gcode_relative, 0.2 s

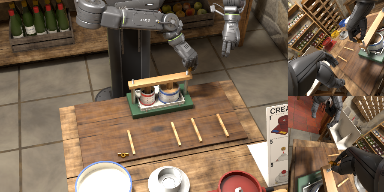R 446 137 198, 1 0 -100, 76 65 1, 0, tips 13 38 104, 13 63 105, 5 38 53, -8 36 47, -18 35 43. L 424 295 237, 0 0 -100, -94 33 0, 44, tips 12 -11 105, 20 -68 106, 5 -68 105, -8 -34 55, -18 -33 49. Base. Camera 1569 -291 1258, -68 15 -72, 22 98 0

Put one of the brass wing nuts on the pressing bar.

T1 G91 G1 X-4.2 Y-4.0 Z0.2 A0.2 B0.5 C0.0 S0.0
T2 G91 G1 X0.0 Y0.0 Z0.0 A0.0 B0.0 C0.0 S44.0
